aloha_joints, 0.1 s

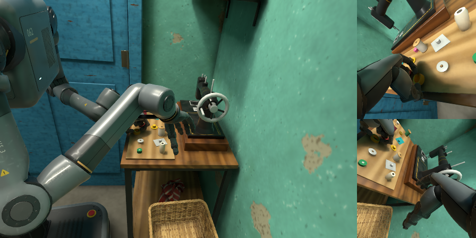R joints 8 29 -25 126 29 -75 -25, 520 -125 135, 30 -16 -94, 49 87 1, 96, tips 17 -13 122, 29 106 123, 6 107 125, -18 107 121. L joints -7 23 -53 117 -33 -92 70, 392 125 16, 0 18 -98, -93 -36 -6, 14, tips 17 -25 108, 26 -66 109, 6 -44 71, -13 -41 63. Torso joints 658. Base. Camera 332 -662 548, 26 82 -50, 96 -25 10
[-0.114, 0.403, -0.923, 2.042, -0.575, -1.601, 1.224, 0.14, 0.017, -0.025, 0.108, 0.026, -0.066, 0.109, 0.006, -0.044, 0.071, -0.013, -0.041, 0.063, 0.144, 0.504, -0.436, 2.196, 0.499, -1.303, -0.432, 1.00, 0.017, -0.013, 0.122, 0.029, 0.106, 0.123, 0.006, 0.107, 0.125, -0.018, 0.107, 0.121, 0.658, 0.000, 0.000, 0.000]

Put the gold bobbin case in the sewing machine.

[-0.114, 0.403, -0.923, 2.042, -0.575, -1.600, 1.224, 0.00, 0.018, -0.028, 0.107, 0.026, -0.061, 0.107, 0.006, -0.044, 0.068, -0.013, -0.041, 0.060, 0.144, 0.504, -0.436, 2.195, 0.499, -1.303, -0.432, 1.00, 0.017, -0.013, 0.122, 0.029, 0.106, 0.124, 0.006, 0.107, 0.125, -0.018, 0.107, 0.121, 0.658, 0.000, 0.000, 0.000]
